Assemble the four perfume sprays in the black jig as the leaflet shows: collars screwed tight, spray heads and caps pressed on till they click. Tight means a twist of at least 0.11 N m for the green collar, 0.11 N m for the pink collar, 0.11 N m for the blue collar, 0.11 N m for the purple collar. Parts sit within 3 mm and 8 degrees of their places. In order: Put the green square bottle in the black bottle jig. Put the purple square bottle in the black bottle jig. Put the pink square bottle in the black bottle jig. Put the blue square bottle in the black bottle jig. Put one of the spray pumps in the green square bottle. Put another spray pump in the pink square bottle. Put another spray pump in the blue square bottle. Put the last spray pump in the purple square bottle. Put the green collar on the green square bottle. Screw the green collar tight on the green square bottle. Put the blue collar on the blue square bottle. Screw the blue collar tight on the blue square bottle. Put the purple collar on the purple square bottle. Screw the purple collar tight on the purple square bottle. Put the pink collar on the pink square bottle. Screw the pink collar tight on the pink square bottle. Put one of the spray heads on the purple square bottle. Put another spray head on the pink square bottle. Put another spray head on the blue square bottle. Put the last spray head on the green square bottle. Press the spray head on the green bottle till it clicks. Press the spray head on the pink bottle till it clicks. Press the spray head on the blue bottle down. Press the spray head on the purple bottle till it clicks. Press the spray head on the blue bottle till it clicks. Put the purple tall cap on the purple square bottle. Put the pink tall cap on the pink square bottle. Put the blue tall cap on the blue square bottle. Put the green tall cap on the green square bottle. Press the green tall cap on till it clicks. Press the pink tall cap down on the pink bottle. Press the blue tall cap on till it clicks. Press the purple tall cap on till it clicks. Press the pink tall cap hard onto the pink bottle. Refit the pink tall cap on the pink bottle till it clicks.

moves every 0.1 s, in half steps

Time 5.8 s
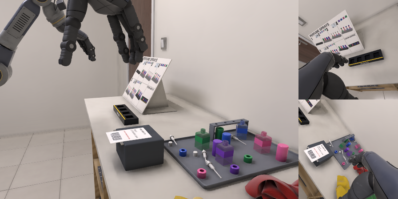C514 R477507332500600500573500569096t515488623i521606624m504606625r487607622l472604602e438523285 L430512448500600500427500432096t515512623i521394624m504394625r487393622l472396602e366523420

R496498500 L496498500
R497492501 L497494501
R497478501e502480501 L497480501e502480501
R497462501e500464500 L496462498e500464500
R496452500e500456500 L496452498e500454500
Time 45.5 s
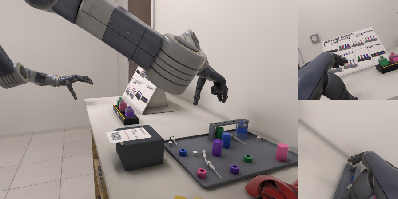C514 R558549429503600501594497535096t515488623i524605624m506606625r490540566l479539560e509510344 L408559523573566484433566468096t515512623i521394624m504394625r487393622l472396602e360530452

R601498433506500501500e496488464
R591500439504500500500e499488477
R577502448503500499500e500488487
R556508462503500499500e501494494
R539512473e501498498
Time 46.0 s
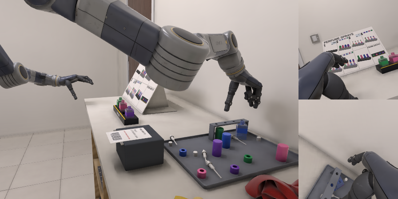C514 R579551416502600504593497536096t515487623i524605624m506606625r490540566l479539560e509507338 L408559523573566484433566468096t515512623i521394624m504394625r487393622l472396602e360530452

R519508485
R505500494501500498500
hold
R496498500
hold
hold
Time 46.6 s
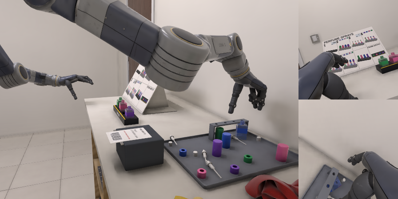C514 R581552414502600505593496535096t515487623i524605624m506606625r490540566l479539560e509507338 L408559523573566484433566468096t515512623i521394624m504394625r487393622l472396602e360530452

hold
R496498500
hold
hold
R498498499
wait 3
Ri499501500m499495500
Ri496501499m498471496
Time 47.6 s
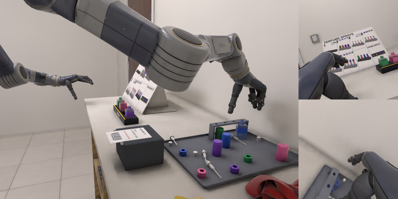C514 R581552415502600505593496535096t515487623i523605624m506605625r490540566l479539560e509508338 L408559523573566484433566468096t515512623i521394624m504394625r487393622l472396602e360530452

Ri494500499m499446476
Ri493501499m500449458
Rm501471457
Rm500491475
Rm501498494
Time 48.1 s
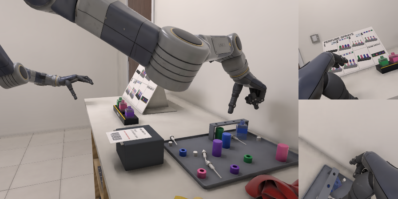C514 R581552415502600505593496535071t515487623i515603625m506544578r490540566l479539560e509508338 L408559523573566484433566468096t515512623i521394624m504394625r487393622l472396602e360530452

Rm500499496
hold
Rm500500497
Rt500514502i500492501
R499498502t500517502i500488501
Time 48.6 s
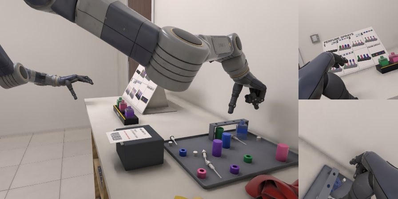C514 R581552415502600505593496535070t515488623i515603625m506543574r490540566l479539560e509508338 L408559523573566484433566468096t515512623i521394624m504394625r487393622l472396602e360530452

R501498503t500515501i500489500
Rt500511500
Rt500511499i500492499
Rt500513500i500489500
Rt500511500i500488500
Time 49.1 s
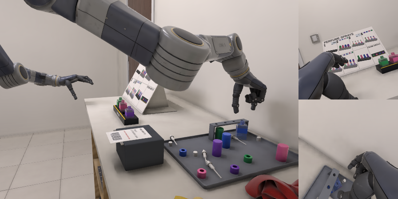C514 R581552415502600505593496535038t515512624i515586625m506543574r490540566l479539560e509507339 L408559523573566484433566468096t515512623i521394624m504394625r487393622l472396602e360530452

Rt500510500i500488500
Rt500508500i500488500
Rt500501500i500495500
Rt501509498i501489498m500500499r500500498l500500499
Rt500502500i500496500m500501500r501500500l500499500
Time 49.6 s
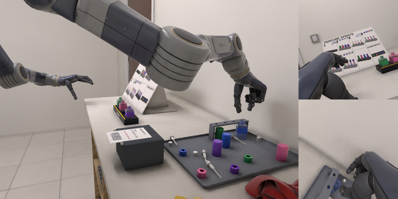C514 R581552415502600505593496535016t515524624i516568625m506543574r490540566l479539560e509507338 L408559523573566484433566468096t515512623i521394624m504394625r487393622l472396602e360530452

Rt500503500m500500501l501500500
Rt501512497i501488497m500500499r500500499l500500499
Rt500501500i499500500m500500501r499500500l500501500
Rm500500501
Rt499494502m500500501r500500501l500500501
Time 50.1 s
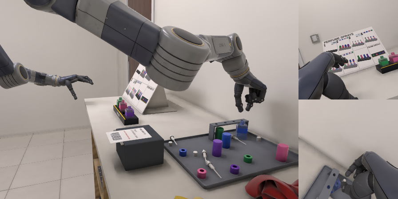C514 R581552415502600505593496535008t515530624i515563625m506544575r490540566l479539559e509507338 L408559523573566484433566468096t515512623i521394624m504394625r487393622l472396602e360530452

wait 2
Ri500501500
R496500498500498500500
R496514498
R496530498501496498500
R498538499
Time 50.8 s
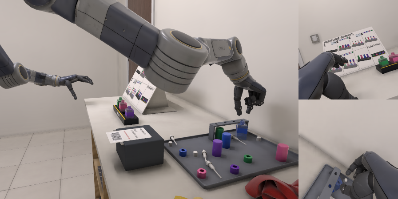C514 R581554415502600505593496537012t515527625i515566625m506544575r490540566l478539560e508509339 L408559523573566484433566468096t515512623i521394624m504394625r487393622l472396602e360530452

R498536499500498500500
R497530501
R498522499
R496512498
Re503496499
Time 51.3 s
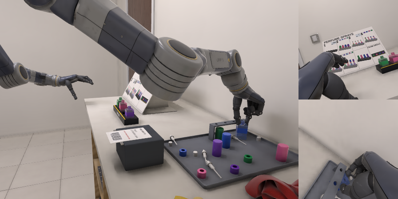C514 R581563415502600505592496538012t515527625i515566625m506544575r490540566l478539560e507512340 L408559523573566484433566468096t515512623i521394624m504394625r487393622l472396602e360530452

hold
R498496499t500505500i500496500
Rt500506500
Rt500503500i500495500
Rt500499500
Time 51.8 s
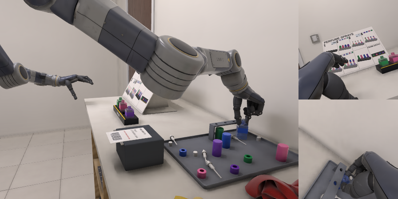C514 R581563415502600505592496538008t515531625i515563626m506543575r490540566l478539560e507511339 L408559523573566484433566468096t515512623i521394624m504394625r487393622l472396602e360531452

Rt501507498i501494498m500500499r500500499l501500499
Rt501510498i501494498m500500497r500500497l501500497
Rt501510498i501494498
Ri501494498m500500497r500500497l500500497
Ri501493498m500500497r500500497l500500498
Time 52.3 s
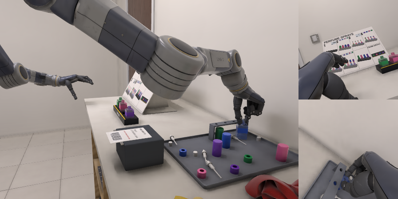C514 R581563415502600505592496538002t515534624i516560625m506544572r490540564l479539557e507511339 L408559523573566484433566468096t515512623i521394624m504394625r487393622l472396602e360531452

Ri501492498m500500497r500500497l501501498
Rt500508498m500500497r500500497l501501498
Ri501491497m500500497r500500497l500501498
Rt501509497m500500497l500500498
R497498496m500500497r500501498l500500498
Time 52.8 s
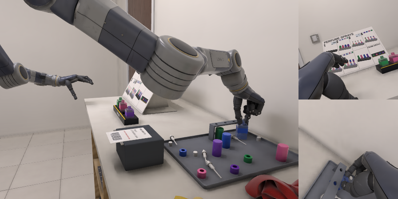C514 R581563415502600505592496538002t515534624i516559625m506544567r490540559l479540553e507511339 L408559523573566484433566468096t515512623i521394624m504394625r487393622l472396602e360531452

R500498491t501510497m500500497r500501498l500501498
R504498484i501490497m500500497
R507498479i502490497m500501498r499501499
R509496475t501511496i502488496
R510496476t501513495i502486495m500501499r500502499
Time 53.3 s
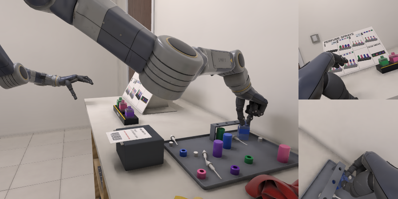C514 R582563412502600505592496538002t515535624i516559625m507545563r490541557l478541551e507512338 L408559523573566484433566467096t515512623i521394624m504394625r487393622l472396602e360531452

R509498478t501514495i502485494
R507498479t501515495i503485494
R505496482t501510497i502490496
R503496490t500505499i501494499
hold
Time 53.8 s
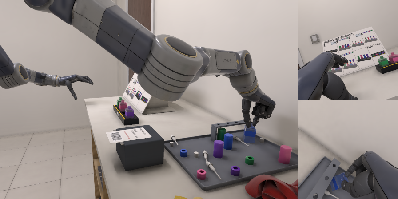C514 R585563407502600505592496538002t515535624i516559625m507545563r490543556l478541551e506511336 L408559523573566484433566468096t515512623i521394624m504394625r487393622l472396602e360531452

R498498499m500500501
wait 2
Rt501505498i501495498
Rt500502499i500498499
Rt500499500i500501500
Rt500498500i500502500
Rt500497500i500503500
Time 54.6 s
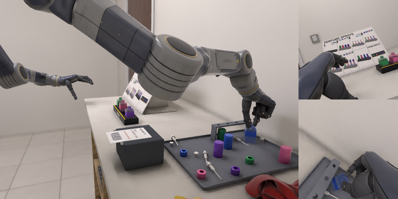C514 R585563407502600505592496538005t515533624i516561625m507545564r490543556l478541551e506511336 L408559523573566484433566468096t515512623i521394624m504394625r487393622l472396602e360531452

Rt500496500i499504500
Rt500495500i499505500m500500502r500500503l500499502
Rm500497505r500499504l500498505
Rm500499504r500498507l500499504
Rm500499507
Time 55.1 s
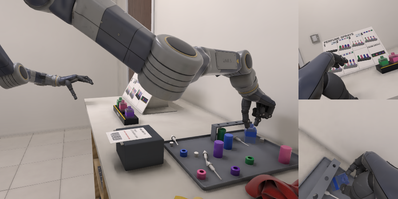C514 R585563407502600505592496538012t515528624i515566625m507543567r490542560l478540555e506511336 L408559523573566484433566468096t515512623i521394624m504394625r487393622l472396602e360531452

Rr499500503l500500502
Rm499500505r500500502
R496496498r500500502
R496490498l501500502
R498482499r500499501
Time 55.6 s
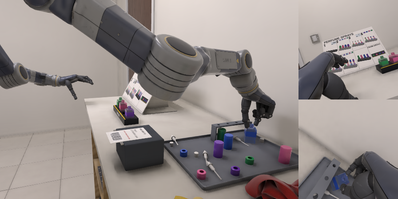C514 R585563407502600505592496538013t515527624i515567625m506543574r490541565l478540557e506511336 L408559523573566484433566468096t515512623i521394624m504394625r487393622l472396602e360531452

R498478499
R498474499500502500500t501495500i500505500l500499501
R498470499503518506500t501487500i500513500e511484506
R499468497507536513500t500496500i500504500e515484515
R499470497508546515500t500492500i500508500e516488522
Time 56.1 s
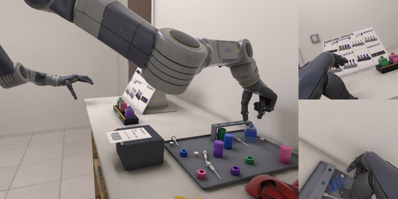C514 R585556407498600507597500525026t515519624i515576625m506543574r490540566l478539559e508508336 L408559523573566484433566468096t515512623i521394624m504394625r487393622l472396602e360530452

R501476498510550515500t500497500i500503500e516490525
R501488498512552515500t500488500i500511500
R499500497513552514500t500482500i500517500
R498512499512544511500t500477500i500522499
R498522499510534507500t500480499i500519498
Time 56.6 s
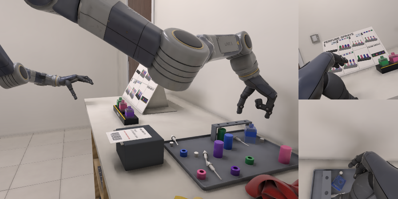C514 R585554407492597521597513480055t515499625i515595626m506543574r490540566l478539559e510508342 L408559523573566484433566468096t515512623i521394624m504394625r487393622l472396602e360530452

R496516498505518503500
R496504498502506501500
hold
hold
hold
Ri501500500m500500504
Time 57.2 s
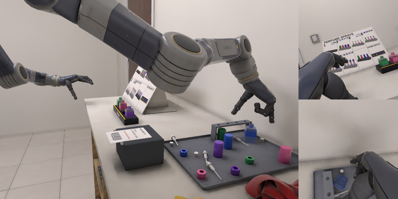C514 R585556407492597524595515472072t515488623i515606624m506543574r490540566l478539559e510510344 L408559523573566484433566468096t515512623i521394624m504394625r487393622l472396602e360530452

R498498499i504500500m499505523
Ri507500500m499528544
Ri507500500m501552543
Ri502500500m502551525
Ri502500500m501536506
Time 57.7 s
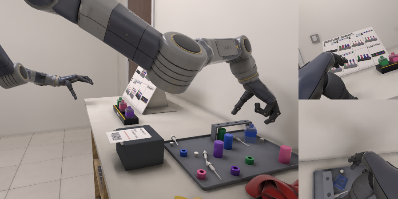C514 R585556407492597524595515472096t515488623i522606624m506595626r490540566l478539559e510510344 L408559523573566484433566468096t515512623i521394624m504394625r487393622l472396602e360530452

Rm500517500
hold
Rm500502500
Rt500502501i500499501m500499500
Rt500515502i500486502m500490500
R497498501t500517501i500483501m500488500
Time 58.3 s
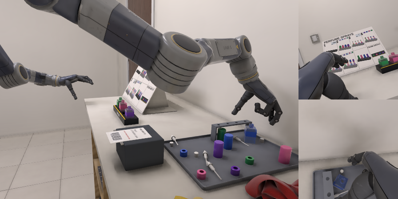C514 R585556407492597524595515472095t515492624i524602625m506603625r490540566l478539559e510510344 L408559523573566484433566468096t515512623i521394624m504394625r487393622l472396602e360530452

Rt500513500i500488500m500488500
Rt500509499i500490499m500488500
Rt500507500i500489500m500488500
Rt500508500i500495500m500488500
Rt500506500i500495500m500495500
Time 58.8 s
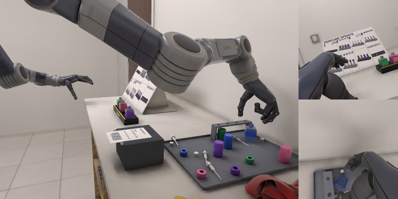C514 R585556408492597524595515472058t515509624i524581625m506584625r490540566l478539559e510510344 L408559523573566484433566468096t515512623i521394624m504394625r487393622l472396602e360530452

Rm500496500
Rt500503500
Rt501515498i499492499m500492498r500501498l501501498
Rt500504500i500498500m500498500r500501500l501500500
Rt499497500i500502500m500501500r500500501l500500501
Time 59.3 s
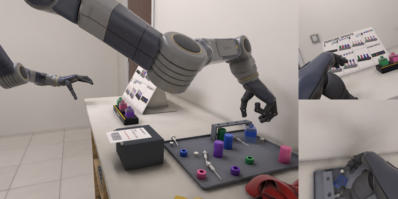C514 R585556408492597524595515472037t516523623i523574625m506575624r490541565l479539558e510510344 L408559523573566484433566468096t515512623i521394624m504394625r487393622l472396602e360530452

Rt499493501m500503501
R498508499
R498524499
R496536498e495508504
R496540498e495508504
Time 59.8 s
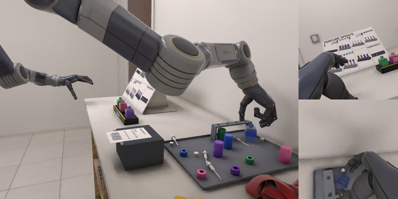C514 R585560408492597524595515473047t515516624i524578625m506578625r490540566l478539560e509511344 L408559523573566484433566468096t515512623i521394624m504394625r487393622l472396602e360530452

R498534499
R497526501
R496516498
hold
hold
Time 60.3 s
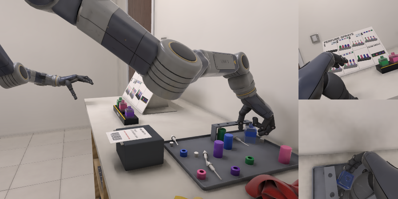C514 R585568408492597524595515472047t515516624i524578625m506578625r490540566l478539560e508513345 L408559523573566484433566468096t515512623i521394624m504394625r487393622l472396602e360530452

Rt500502500m500499500
Rt500510500i500491500m500491500
Rt500512500i500488500m500488500
Rt500505500i500489500m500493500
R498498499i500496500m500495500
Rt501510497m500496498r500500499l500500499
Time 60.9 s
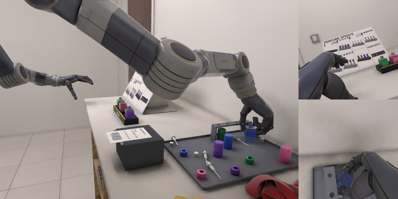C514 R585568408492597524595515472031t515523625i524568625m506569626r490540566l478539560e508513345 L408559523573566484433566468096t515512623i521394624m504394625r487393622l472396602e360530452

Rt503527491i499491497m500489495r500500497l501500497
Rt505540483i498483494m499483492
Rt504537484i497481493m499481492r500500497l501501497
Ri497480494m499480492r500500497l501500497
Rt503535486i498481494m499481492r500500497l500500498
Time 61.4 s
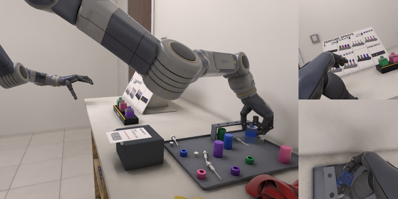C514 R585568408492597524595515472026t515527623i523568625m506568625r490540562l479539556e508513345 L408559523573566484433566468096t515512623i521394624m504394625r487393622l472396602e360530452

Rt503533487i498482494m499482493r500500497l500500498
Rt503529489i498484495m499484494r500500497l500500498
Rt502525491i498487496m500487495l500501498
Rt502522493i499489497m500488496r500501498l500501498
Rt501519495i499490498m500490497
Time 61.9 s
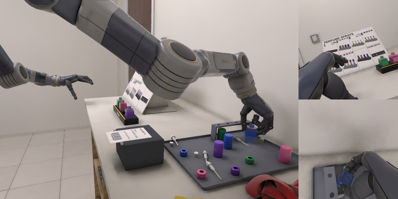C514 R585568408492597524595515472027t515527624i523569625m506568625r491540558l479540552e508513345 L408559523573566484433566468096t515512623i521394624m504394625r487393622l472396602e360530452

R498480499t501518495r499501499l500501499
R498450499t501518495r499501499l500501499
R493420501
R484404505500498500500t501520494i499490497m500489496r500501499l500501499e517466489
R457418522502494501500t502523493i499489496m500488495r500502499e511474488
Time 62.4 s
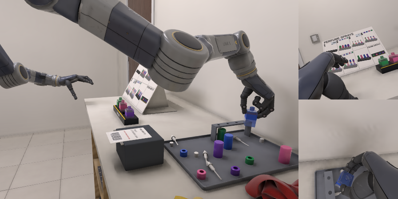C514 R583551409492597524595515473027t515526624i523568625m506568625r490542556l478542551e510509343 L408559523573566484433566468096t515512623i521394624m504394625r487393622l472396602e360530452

R420450541500490500500i499488496e499498493
R396478556500486500500t502525492m499487495e491516500
R391492560499484502500t502527491i499487497m499486495e492520507
R391496560499482502500t503528490i498486496m499486494e493518514
R389500561501482503500e495518518
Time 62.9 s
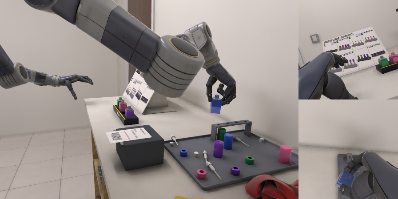C514 R556546424488597523598515487026t515526624i523568625m506568625r490543556l478542551e508511343 L408559523573566484433566468096t515512623i521394624m504394625r487393622l472396602e360530452

R391498560502480501500e497516523
R391500560500480500500t502527491i499487496m500486495e499514529
R391498560500480500500t502526491m500487495e501510537
R392498559499478502500t502525491e503510542
R392498559499478502500t502524493i499488497e506506548
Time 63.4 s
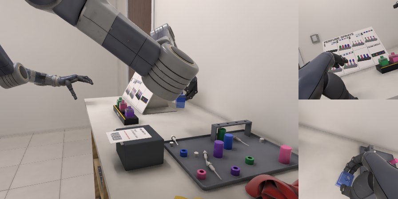C514 R529546439485597520599515504026t515526624i523568625m506568625r490543556l478542551e508515351 L408559523573566484433566468096t515512623i521394624m504394625r487393622l472396602e360530452

R392498559502478501500t502523493i499489497m500488496e505504555
R392498559502478501500t502522493e501504562
R392498559500480500500i499490497m499489496e499502570
R392498559500482500500t502521494m499489496e496500577
R393498557500482500500e491500581
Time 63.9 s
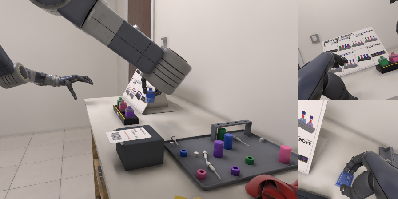C514 R497546456481597517596515524027t515526624i524568625m506568625r490543556l478542551e508516368 L408559523573566484433566468096t515512623i521394624m504394625r487393622l472396602e360530452

R395502558499482502500e487498584
R396506556501484503500t502522493i498489497m500488495e480498585
R411522548502486501500e474504567
R432542534500490500500e473512542
R458552521500492500500t503525492i499488497m499487495e478516520
